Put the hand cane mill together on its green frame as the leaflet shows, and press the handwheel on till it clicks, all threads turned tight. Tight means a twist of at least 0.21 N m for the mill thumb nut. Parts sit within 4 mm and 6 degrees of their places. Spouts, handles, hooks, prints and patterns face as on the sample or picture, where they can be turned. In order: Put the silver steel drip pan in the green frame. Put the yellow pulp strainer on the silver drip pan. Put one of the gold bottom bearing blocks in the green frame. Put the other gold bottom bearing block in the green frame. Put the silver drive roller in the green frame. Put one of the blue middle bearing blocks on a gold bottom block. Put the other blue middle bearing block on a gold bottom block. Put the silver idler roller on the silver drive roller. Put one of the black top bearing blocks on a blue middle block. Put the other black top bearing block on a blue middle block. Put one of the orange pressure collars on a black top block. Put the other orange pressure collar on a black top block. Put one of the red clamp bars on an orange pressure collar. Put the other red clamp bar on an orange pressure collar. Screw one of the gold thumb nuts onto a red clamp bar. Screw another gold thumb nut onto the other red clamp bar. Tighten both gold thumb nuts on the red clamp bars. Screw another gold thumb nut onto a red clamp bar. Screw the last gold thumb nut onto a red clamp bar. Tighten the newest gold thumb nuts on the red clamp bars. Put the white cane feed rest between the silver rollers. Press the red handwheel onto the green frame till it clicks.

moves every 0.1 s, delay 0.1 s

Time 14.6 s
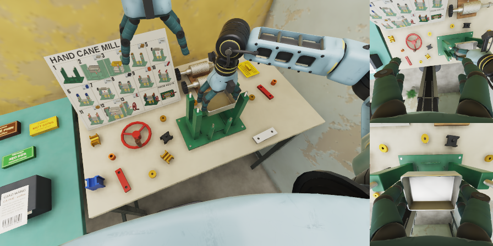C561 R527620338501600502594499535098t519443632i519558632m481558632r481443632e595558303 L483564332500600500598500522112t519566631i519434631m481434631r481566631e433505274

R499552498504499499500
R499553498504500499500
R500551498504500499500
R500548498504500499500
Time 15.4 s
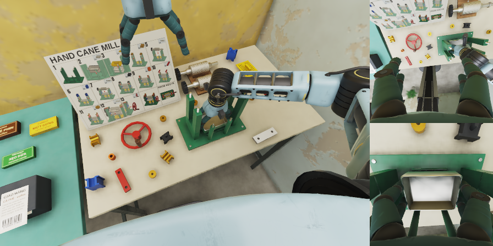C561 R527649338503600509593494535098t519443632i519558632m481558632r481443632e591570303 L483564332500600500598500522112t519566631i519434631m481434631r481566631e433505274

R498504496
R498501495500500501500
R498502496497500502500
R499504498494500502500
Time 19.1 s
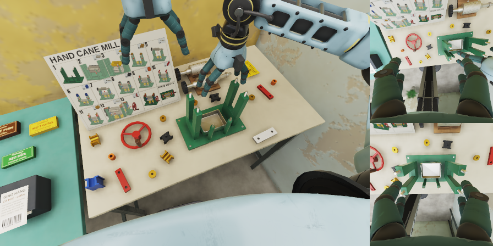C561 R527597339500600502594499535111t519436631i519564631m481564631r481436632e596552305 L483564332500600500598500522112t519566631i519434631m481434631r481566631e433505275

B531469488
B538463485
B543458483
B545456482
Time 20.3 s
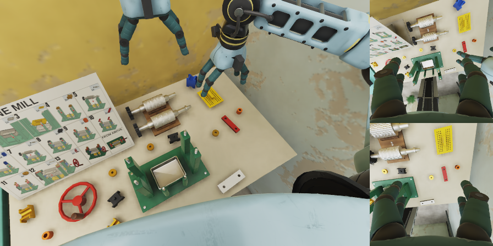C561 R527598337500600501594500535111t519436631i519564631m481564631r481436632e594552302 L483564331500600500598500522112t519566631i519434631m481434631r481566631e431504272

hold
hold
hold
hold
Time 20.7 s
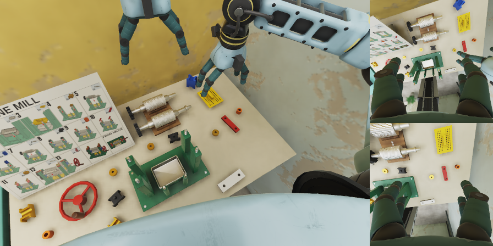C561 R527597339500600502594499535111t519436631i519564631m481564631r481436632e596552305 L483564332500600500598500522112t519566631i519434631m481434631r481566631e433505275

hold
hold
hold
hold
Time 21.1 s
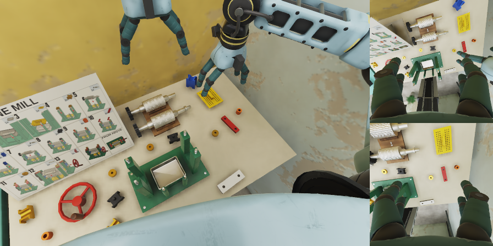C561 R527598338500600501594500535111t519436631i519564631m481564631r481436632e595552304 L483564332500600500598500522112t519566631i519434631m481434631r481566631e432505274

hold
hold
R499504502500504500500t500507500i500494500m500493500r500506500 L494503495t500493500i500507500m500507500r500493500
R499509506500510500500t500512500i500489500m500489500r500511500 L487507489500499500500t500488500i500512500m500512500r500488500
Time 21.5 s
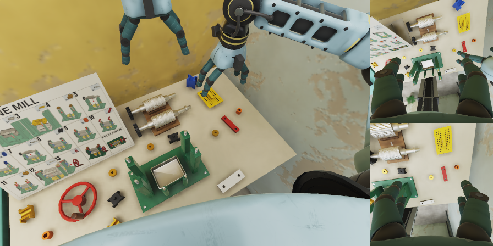C561 R527598338500600501594500535111t519436631i519564631m481564631r481436632e595552304 L483564332500600500598500522112t519566631i519434631m481434631r481566631e433505274

R498520514499520501500t500511499i500489499m500489499r500510499 L473516480500498500500t500488500i500512500m500512500r500488500
R498532523499530501500t500511499i500490499m500490499r500510499 L461524472500497500500t500489500i500511500m500511500r500489500
R497545533498542502500t500512500i500490500m500489500r500510500 L450532465500496500500t500489500i500511500m500511500r500489500
R497556542498552502500t500513500i500488500m500488500r500511500 L443536460500495500500t500489500i500511500m500511500r500489500e448497471
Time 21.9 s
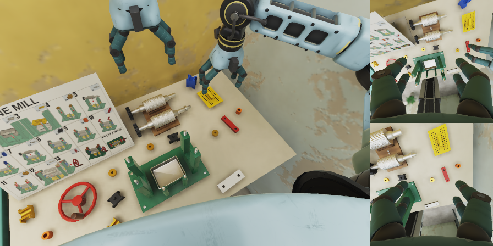C561 R527603343499600500598501517086t519450631i519552631m481552631r481447631e593554305 L476568328500600500597500524089t519552631i519447631m481447631r481553631e424504271

R497563547497559502500t500513500i500488500m500488500r500511500 L440539456499495500500t500489500i500511500m500511500r500489500
R498567549497562501500t500505500i500489500m500489500r500511500 L439540455499495500500t500489500i500511500m500511500r500489500e441513468
R499566547497560501500t500505500i500490500m500495500r500511500 L439540454499495500500t500489500i500511500m500511500r500489500e433532469
R499563543498554500500t500503500i500495500m500495500r500504500 L438541454499495500500t500490500i500511500m500511500r500489500e428549467
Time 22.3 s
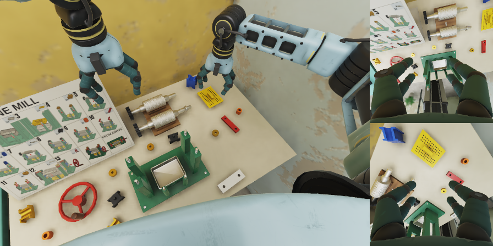C561 R526623357496600497590502457059t519464631i519539631m481539631r481460631e586562309 L457581315500600501596500529063t519538631i519459631m481459631r481541631e406504261

R499556532499542500500i500496500m500495500r500505500 L438541455499495500500t500495500i500506500m500506500r500494500e432559461
R499548521500529500500t500505500i500492499m500491499r500508499 L438541455499495501500t500496500i500505500m500505500r500495500e438566453
R500536511501516500500t500501500i500498500m500497500r500503500 L439540455500495501500t500496499i500506499m500506499r500494499e448569443
R500525504 L439540455500494501500t500488497i500518496m500518496r500482496e459570433
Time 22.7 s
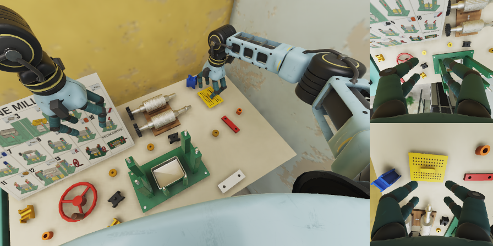C561 R526642369494600495557499418048t519468631i519533631m481533631r481467631e574570311 L438594301501600500594499534045t519530631i519468632m481468632r481532632e384521248

L438541455500494501500t500500499i500502500m500502500r500498500e473565426
R501506499r500499500 L438541455499494502500t500503501e485559423
Rm500501500 L438541455499495502500e498552422
L438541455499495502500e508543423
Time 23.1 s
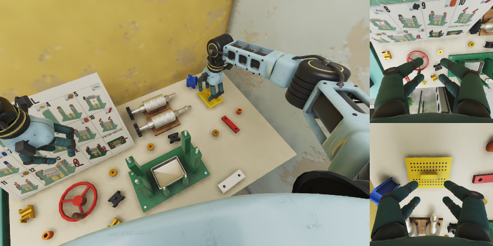C561 R526648371494600496551500414048t519468631i519532631m481532631r481468631e571572311 L417608287502600501592498540034t519526630i519476631m481476631r481525631e372543225

L438541454499495502500
L437541453498494502500
L437541453498494502500
L438542454499495502500e524512454
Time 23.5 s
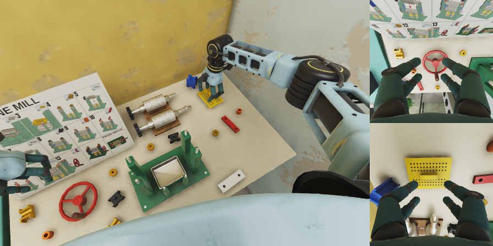C561 R526649371494600497551500414048t519468631i519532631m481532631r481468631e571573312 L397621274502600501589498545039t519528631i519472631m481472631r481528631e376557200

L440545456499495501500e521510464
L445548459499496501500e512499479
L458549468499497501500e500488497
L471546478499498502500e491481510
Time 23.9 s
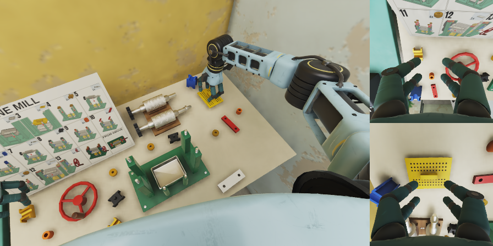C561 R526649371494600497551500414048t519468631i519532631m481532631r481468631e571573312 L378636261502600500586498550039t519528631i519472631m481472631r481528631e383560187

L484536487e489484515
L493525493e491490514
L498513497e495496508
Le497498505
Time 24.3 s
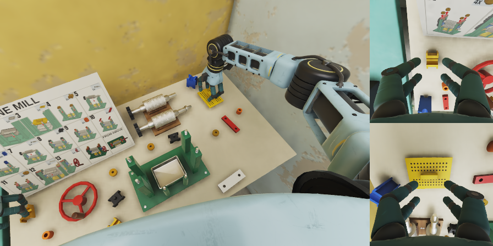C561 R526649371494600497551500414048t519468631i519532631m481532631r481468631e571572312 L370649255501600500586500552039t519528631i519472631m481472631r481528631e380555190

R501499499
L501500499
hold
hold
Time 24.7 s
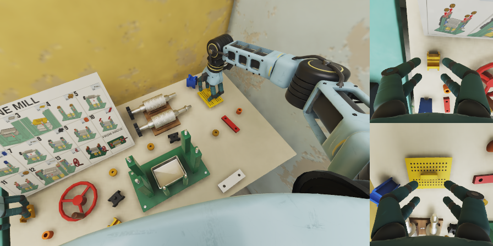C561 R526648371494600497551500414048t519468631i519532631m481532631r481468631e571572312 L370650255500600500586500552039t519528631i519472631m481472631r481528631e380554191

hold
hold
R502500500 L502498499
R503500500
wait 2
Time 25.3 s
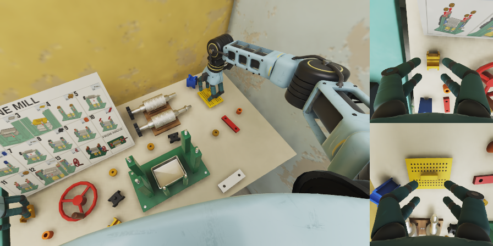C561 R527648372494600497552500414048t519468631i519532631m481532631r481468631e571572312 L370650255500600500586500552039t519528631i519472631m481472631r481528631e380554191

hold
hold
R500505502
R500510504
R500517503
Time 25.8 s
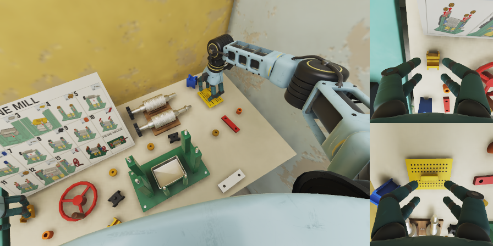C561 R527649372494600497551500414048t519468631i519532631m481532631r481468631e570573312 L370650255500600500586500552039t519528631i519472631m481472631r481528631e380554191

R501521501t500505500i500495500m500495500r500505500
R501519500
R501514499t500505500i500495500m500495500r500505500
R501508499t500505500i500494500m500495500r500506500
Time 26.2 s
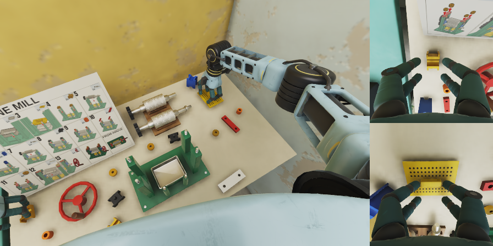C561 R527656373494600496551500414040t519472631i519528631m481529631r481471631e566575312 L370650255500600500586500552039t519528631i519472631m481472631r481528631e380554191

Rt500502500i500497499m500497499r500504499
Rt500507498i500489497m500489497r500511497
Rt500512496i500480494m500482494r500518494
Rt500515495i500477492m500480493r500520492
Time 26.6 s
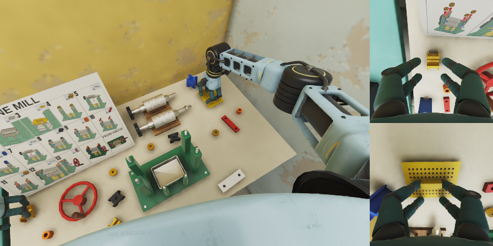C561 R527657373494600497551500414035t519474631i519526631m481521630r481479630e565576312 L370650255500600500586500552039t519528631i519472631m481472631r481528631e380554191

R501499499t500514496m500486495r500514495
R501494499t500516496i500476492m500492497r500508497
R501485499t500514497i500478494m500499501r500501501
R501469498500499500500t500511497i500482495m500503502r500497502
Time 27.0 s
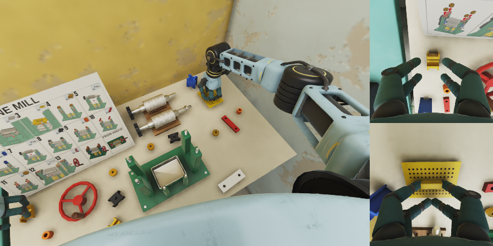C561 R527656373494600497551500414034t519475630i519526631m481507625r481494625e565576311 L370650255500600500586500552039t519528631i519472631m481472631r481528631e380554191

R499453495500498500500t500508499i500486497m500506503r500493503
R496438488500494500500t500506499i500489498m500508503r500491503
R492429479500490500500t500505499i500491498m500509503r500491503
R488428467500485500500t500504499i500493498m500508502r500493502
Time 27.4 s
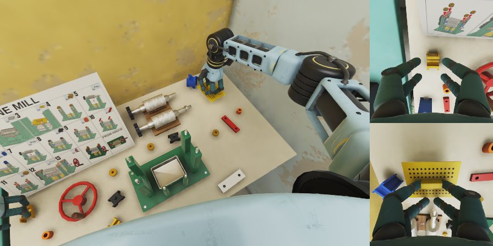C561 R525641371495600497555500416035t519475631i519526631m481513628r481487628e572570312 L370650255500600500586500552039t519528631i519472631m481472631r481528631e380554191

R484431457500480500500t500503500i500494499m500506502r500494502
R480437448500476500500i500492499m500503501r500497501
R477444441499472499500t500507498i500488497m500497499r500503499
R475451436499469499500t500510498i500486497m500493498r500507498
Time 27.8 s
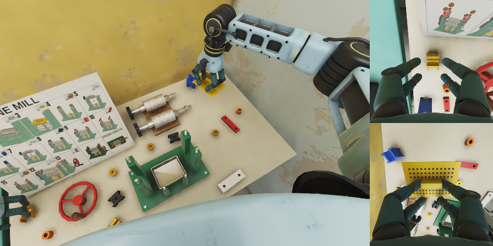C561 R519619357495600497572501430036t519474631i519526631m481519630r481481630e581562311 L370650255500600500586500552039t519528631i519472631m481472631r481528631e380554191

R473457433499468499500t500509498i500487497m500495499r500505499
R475464435499469499500t500507498i500489497m500499499r500501499
R476470439499471500500t500505499i500491498m500503501r500497501e494488504
R478475442499472500500t500504499i500492498m500505501r500495501
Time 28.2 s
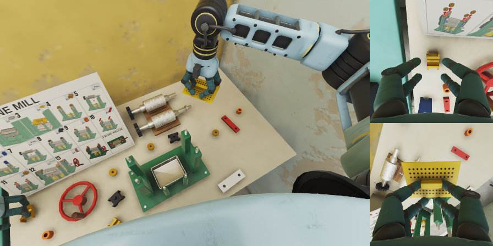C561 R511605337498600497591500459035t519475631i519526632m481515629r481486629e583558311 L370650255500600500586500552039t519528631i519472631m481472631r481528631e380554191

R478478443498472500500t500503499i500494498m500505501r500495501
R475480438498470499500i500494499m500505501r500495501
R473481432498467499500t500505499i500492498m500501500r500499500
R470487426498465500500t500509498i500486496m500494498r500506498
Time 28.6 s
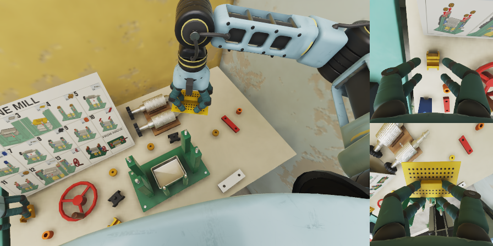C561 R502598318500600495600500490036t519474631i519526631m481520630r481480630e579554313 L370650255500600500586500552039t519528631i519472631m481472631r481528631e380554191

R469495424498464500500t500514496i500479493m500486495r500514495
R471513427498465500500t500516495i500476492m500484494r500516494
R475532434498469500500t500514496i500478493m500491497r500509497
R482553450498477501500t500510497i500483495m500501501r500499501
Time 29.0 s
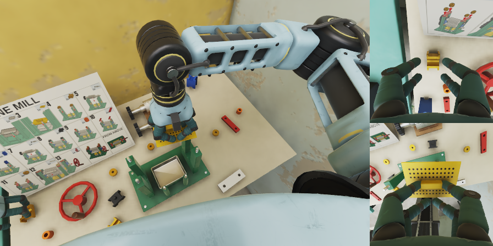C561 R492598294503600495596499529034t519475631i519526631m481507626r481493625e566554317 L370650255500600500586500552039t519528631i519472631m481472631r481528631e380554191

R488568467498484501500t500508498i500487497m500507503r500493503
R494576482t500506499i500489498m500509503r500491503
R498577491t500505499i500491498m500509503r500491503
R501568495t500503499i500493498m500508502r500493502
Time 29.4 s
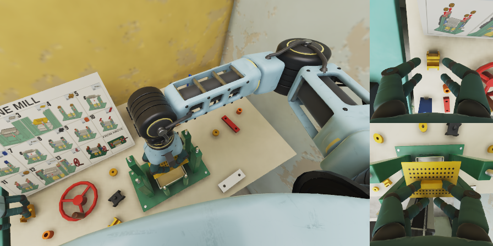C561 R488620284504600494589499545035t519475631i519526631m481514628r481487628e557564316 L371650255500600500586500552039t519528631i519472631m481472631r481528631e380554191

R501556497t500504499i500492498m500504501
R501541498t500507499i500488498m500499500r500501500
R501529499t500511498i500483496m500492498r500508498
R501518499t500515496i500477493m500486495r500514495
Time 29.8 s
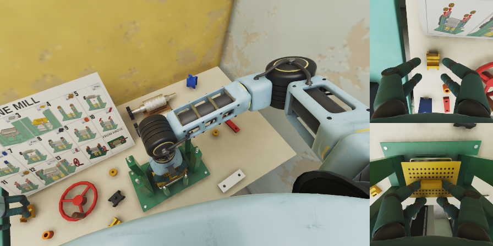C561 R488638283504600493589500546035t519474631i519526631m481518629r481483629e557572314 L370650255500600500586500552039t519528631i519472631m481472631r481528631e380554191

R501510499t500513496i500479493m500490496r500510496
Rt500510497i500484495m500499499r500501499
R501502499t500507499i500488497m500507503r500493503
Rt500505499i500490497m500509503r500491503
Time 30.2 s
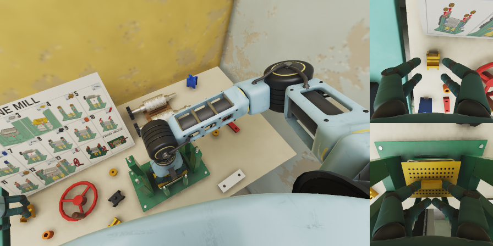C561 R488641283504600494589500546034t519475631i519526632m481509626r481492626e557574313 L370650255500600500586500552039t519528631i519472631m481472631r481528631e380554191

Rt500504499i500492498m500509503r500491503
Rt500504499i500493498m500507502r500493502
Ri500494498m500505501r500495501
Rt500506499i500490498m500499500r500500499
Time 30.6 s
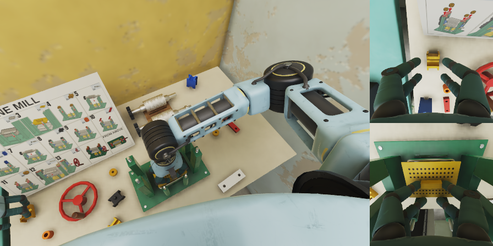C561 R488642283503600494589500546036t519474631i519526631m481519630r481482630e557575313 L370650255500600500586500552039t519528631i519472631m481472631r481528631e380554191

Rt500509498i500485496m500494498r500506498
R501502500501500500500t500513497i500479494m500487496r500512496
R501505500503499499500i500480494m500490496
R501508500506499498500t500511497i500483495m500496499r500504499
R501509499508499498500t500508498i500487497m500504502r500496502
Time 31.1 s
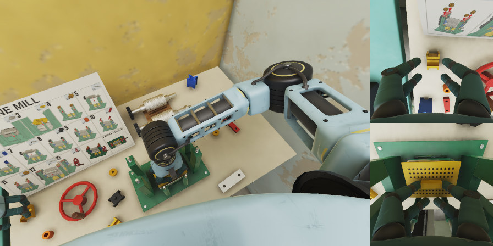C561 R488642283504600495589499546034t519475631i519526631m481510627r481490627e556575313 L370650255500600500586500552039t519528631i519472631m481472631r481528631e380554191

R501509499507500498500t500506499i500490498m500508503r500492503
R500508498t500505499i500492498m500509503r500491503
R500506497t500504499i500493498m500507502r500493502
R500504496t500503499i500494498m500506501r500495501
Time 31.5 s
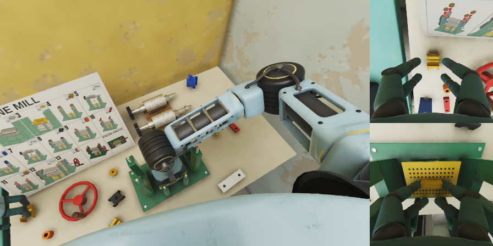C561 R488645284506600502588494546035t519475631i519526631m481515629r481485629e553576312 L370650255500600500586500552039t519528631i519472631m481472631r481528631e380554191

R500502497499500501500i500494499r500496501
R500503498495500502500t500505499i500491498m500500499r500501500
R501503500493500502500t500509498i500486497m500493498r500507498
R502504503493500502500t500514496i500479493m500486495r500514495
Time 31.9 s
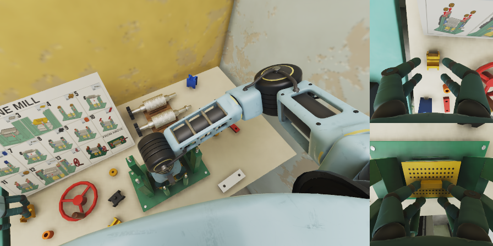C561 R487647283506600501588495546036t519474631i519526631m481520630r481480630e553576312 L370650255500600500586500552039t519528631i519472631m481472631r481528631e380554191

R502503503495500501500t500515495i500477492m500486495r500514494
R502502502497500501500t500512497i500481494m500494498r500506498
Rt500508498i500485496m500503501r500497501
Rt500506499i500488497m500508503r500492503
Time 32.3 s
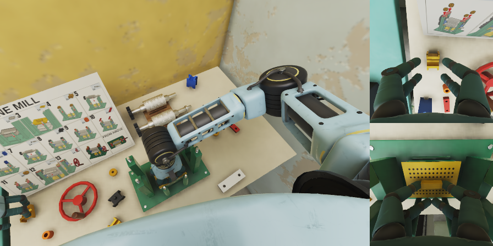C561 R487648283504600494588499547034t519475631i519526631m481508626r481493625e556577312 L370650255500600500586500552039t519528631i519472631m481472631r481528631e380554191

Rt500505499i500491498m500509503r500490503
Rt500504500i500493499m500508503r500491503
Rt500503499i500495499m500504501r500496501 L501500500
Rt500501500i500498500m500498500r500502500 L501505501
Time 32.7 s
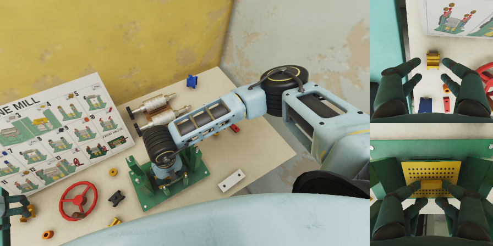C561 R487648284504600494588500547035t519474631i519526631m481515628r481485628e556577312 L370650255500600500586500552039t519528631i519472631m481472631r481528631e380554191

Rt500499500i500501500m500496499r500504499 L502510503
R501499499t500497500i500503500m500499499r500501499 L502517503501499500500e491496518
R501497499t500495500i500505500m500503499r500498499 L501521502t500494500i500506500m500506500r500494500e490494521
R501492499t500493499i500508499m500513501r500487501 L501519501
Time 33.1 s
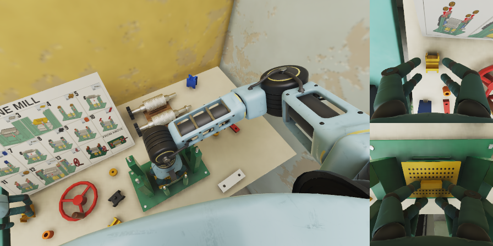C561 R487648284504600494588500547039t519473631i519528631m481515629r481485629e556577312 L371653256500600500585500552039t519528631i519472631m481472631r481528631e378554194

R501483500t500497500i500504500m500514502r500486502 L501514500t500494500
R501468500i500501500m500512502r500487502 L502508499t500499500i500502500m500502500r500499500
R501452499 Lt500496498i500507498m500507498r500493498
R501439499m500504501 Lt500493497i500512496m500512496r500488496
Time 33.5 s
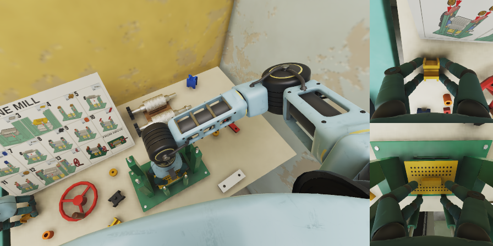C561 R487643283504600494589500547049t519468631i519533631m481528630r481473630e557575313 L371659256500600500585500552029t519522631i519477631m481478631r481523631e376553199

R501431500r500498501 Lt500491497i500514495m500514495r500486495
R502427500500500499500r500498501 Li500513496r500487496
R502426500 L501498500m500512496
R504432500 L501493500
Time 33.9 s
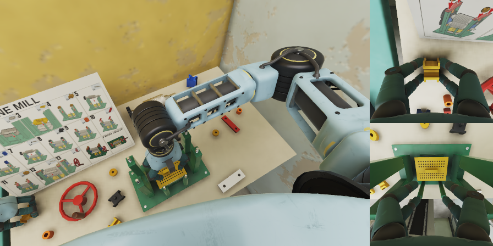C561 R487622284503600494589500546048t519468631i519532631m481531631r481469631e557566316 L371659256500600500585500552025t519521630i519479631m481480631r481521631e376553199

R507440502 L501484500
R521451511500500500500 L504469502
R538461522501500500500e541473499 L510456505
R554474532502500501500e565474493 L525448514
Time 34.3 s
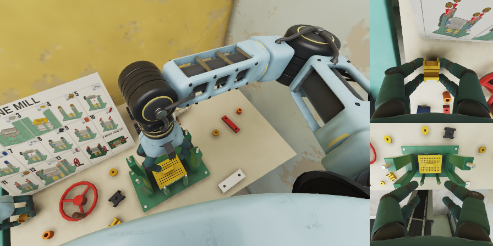C561 R490601285504600494589500547048t519468631i519532631m481531631r481468631e558557317 L371655257500600501585499552025t519521630i519479631m481480631r481521631e378552197

R564485539e577481484 L541446523500501500500
R569494542502500501500 L554451531
R570497543502500501500 L561457534499501500500
R571499543 L565462535499501500500
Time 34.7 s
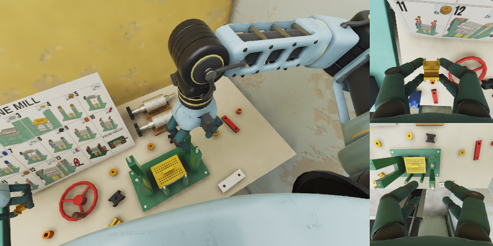C561 R508595297502600496589500546048t519468631i519532631m481531631r481468631e581551313 L381638263500600501585500552025t519521630i519479631m481480631r481521631e379551193

R570499542503500500500 L567464534
R567499540503500500500 L569464533500501500500
R561499536 L570464531
R548500527502500500500 L571464529
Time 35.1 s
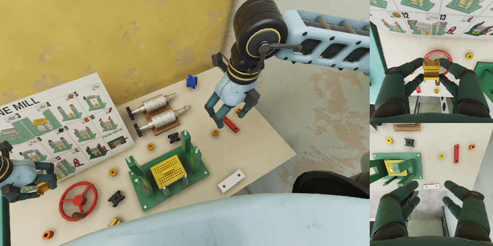C561 R530594310500600498588501547048t519468631i519532631m481531631r481468631e604551297 L403626274500600500586501551025t519521630i519479631m481480631r481521631e374551206

R533500519 L571464528500501499500
R519500511e509499489 L571464526500502499500e504490581
Re504498496 L571463524e513487583
L572463522e521482582
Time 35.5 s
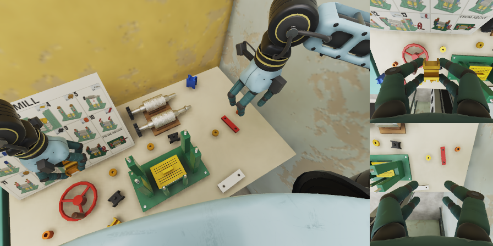C561 R542594318500600500588500547048t519468631i519532631m481531631r481468631e612550288 L426614284499600500587501550025t519521630i519479631m481480631r481521631e372550230

L573463520e532480581
L574463518500501499500e541478577
L575463516
L575464515501501499500
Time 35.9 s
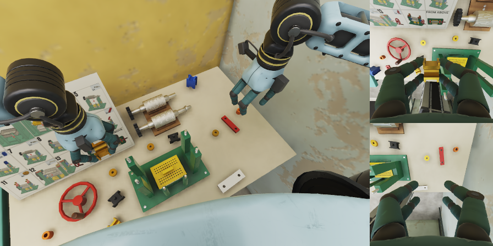C561 R543594318500600500588500547048t519468631i519532631m481531631r481468631e612550287 L449602290499600500587501549025t519521630i519479631m481480631r481521631e381544257

L576465513501501499500
L578468511
L579473509500501499500
L579488507
